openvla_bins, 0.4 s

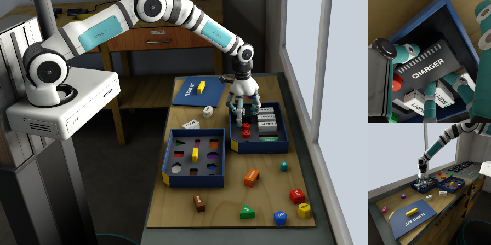R 238 -43 1682, 13 84 52, 99 -8 -13, 47, tips 0 -36 147, 89 -29 145, 16 24 147, -16 24 146, -89 -29 145. Base. Camera 1708, -8 -85 -52

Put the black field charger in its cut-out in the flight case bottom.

129 132 131 128 128 128 52 128 128 128 128 128 128 129 127 128 127 128 129 128 128 128 128 128 128
